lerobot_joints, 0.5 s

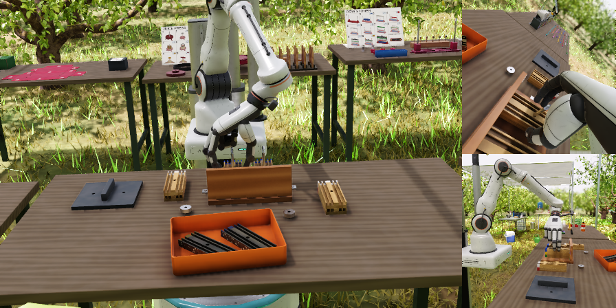R joints -25 16 112 -61 87 105, 524 71 83, 0 0 -100, 1 -100 0, 63, tips 21 24 177, 34 108 178, 9 108 178, -14 57 88, -31 56 80. Torso joints 482. Base. Camera 2033 118 667, -94 -3 -34, -2 100 -5
{"j1.pos": -24.8, "j2.pos": 15.9, "j3.pos": 111.6, "j4.pos": -60.5, "j5.pos": 86.9, "j6.pos": 105.4, "grip.pos": 46, "thumb_x.pos": 20.9, "thumb_y.pos": 23.6, "thumb_z.pos": 176.7, "index_x.pos": 33.8, "index_y.pos": 108.2, "index_z.pos": 178.0, "middle_x.pos": 8.7, "middle_y.pos": 108.2, "middle_z.pos": 177.7, "ring_x.pos": -14.1, "ring_y.pos": 57.4, "ring_z.pos": 87.7, "little_x.pos": -30.8, "little_y.pos": 56.1, "little_z.pos": 80.3, "t1.pos": 482.5, "forward.pos": 0.0, "left.pos": 0.0, "turn_left.pos": 0.0}

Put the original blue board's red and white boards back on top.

{"j1.pos": -24.9, "j2.pos": 11.8, "j3.pos": 108.6, "j4.pos": -62.5, "j5.pos": 94.4, "j6.pos": 98.3, "grip.pos": 46, "thumb_x.pos": 21.0, "thumb_y.pos": 24.1, "thumb_z.pos": 176.7, "index_x.pos": 33.8, "index_y.pos": 108.1, "index_z.pos": 178.1, "middle_x.pos": 8.7, "middle_y.pos": 108.2, "middle_z.pos": 177.7, "ring_x.pos": -14.1, "ring_y.pos": 57.1, "ring_z.pos": 92.9, "little_x.pos": -29.9, "little_y.pos": 55.6, "little_z.pos": 84.7, "t1.pos": 482.4, "forward.pos": -0.2, "left.pos": 0.1, "turn_left.pos": 0.0}
